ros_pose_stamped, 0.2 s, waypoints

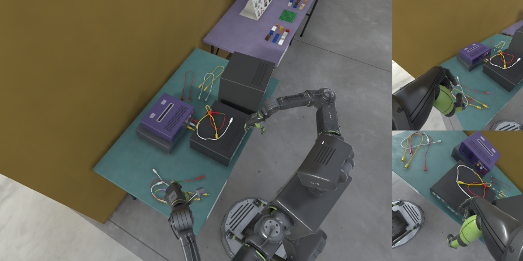R 382 -194 266, -37 -7 -93, 86 36 -37, 46, tips 16 6 122, 15 89 125, 6 43 74, -10 40 66, -21 39 60. L 378 335 419, 1 -42 -91, -100 0 -1, 11, tips 18 -28 106, 17 -66 108, 7 -43 74, -10 -40 66, -21 -40 59. Base. Camera 138 497 1391, 37 -36 -86, -70 -71 0
right_pose: {position: {x: 0.3815, y: -0.1938, z: 0.2661}, orientation: {x: -0.549, y: -0.813, z: 0.136, w: 0.134}}
right_gripper: {position: 0.0456}
right_thumb: {thumb_x: 0.0156, thumb_y: 0.0056, thumb_z: 0.1220}
right_index: {index_x: 0.0150, index_y: 0.0888, index_z: 0.1249}
right_middle: {middle_x: 0.0060, middle_y: 0.0434, middle_z: 0.0745}
right_ring: {ring_x: -0.0098, ring_y: 0.0399, ring_z: 0.0664}
right_little: {little_x: -0.0212, little_y: 0.0389, little_z: 0.0598}
left_pose: {position: {x: 0.3781, y: 0.3348, z: 0.4188}, orientation: {x: 0.689, y: -0.691, z: 0.156, w: 0.151}}
left_gripper: {position: 0.0113}
left_thumb: {thumb_x: 0.0177, thumb_y: -0.0282, thumb_z: 0.1063}
left_index: {index_x: 0.0174, index_y: -0.0658, index_z: 0.1076}
left_middle: {middle_x: 0.0065, middle_y: -0.0433, middle_z: 0.0741}
left_ring: {ring_x: -0.0100, ring_y: -0.0398, ring_z: 0.0663}
left_little: {little_x: -0.0210, little_y: -0.0395, little_z: 0.0590}
base: {forward: 0.0000, left: 0.0000, turn_left: 0.000}

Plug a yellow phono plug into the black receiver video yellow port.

right_pose: {position: {x: 0.4269, y: -0.1740, z: 0.2603}, orientation: {x: -0.515, y: -0.843, z: 0.089, w: 0.130}}
right_gripper: {position: 0.0298}
right_thumb: {thumb_x: 0.0156, thumb_y: 0.0166, thumb_z: 0.1066}
right_index: {index_x: 0.0160, index_y: 0.0775, index_z: 0.1077}
right_middle: {middle_x: 0.0061, middle_y: 0.0436, middle_z: 0.0745}
right_ring: {ring_x: -0.0099, ring_y: 0.0400, ring_z: 0.0664}
right_little: {little_x: -0.0209, little_y: 0.0389, little_z: 0.0600}
left_pose: {position: {x: 0.3790, y: 0.3347, z: 0.4186}, orientation: {x: 0.689, y: -0.691, z: 0.156, w: 0.152}}
left_gripper: {position: 0.0115}
left_thumb: {thumb_x: 0.0177, thumb_y: -0.0283, thumb_z: 0.1063}
left_index: {index_x: 0.0172, index_y: -0.0661, index_z: 0.1074}
left_middle: {middle_x: 0.0065, middle_y: -0.0434, middle_z: 0.0742}
left_little: {little_x: -0.0215, little_y: -0.0396, little_z: 0.0587}
